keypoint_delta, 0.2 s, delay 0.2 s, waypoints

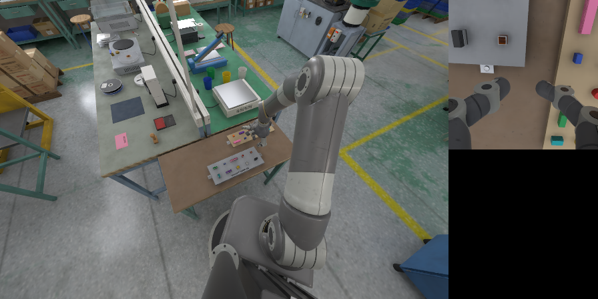R 206 799 524, 0 100 0, -43 0 90, 31, tips 0 -29 176, 30 125 157, 0 26 178, -30 122 159. Base. Head 20 60. Camera 884, 0 87 50, 100 0 0

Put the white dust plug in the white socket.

R517501588503500496498500504t500499501m500500500r500503498 B500500500
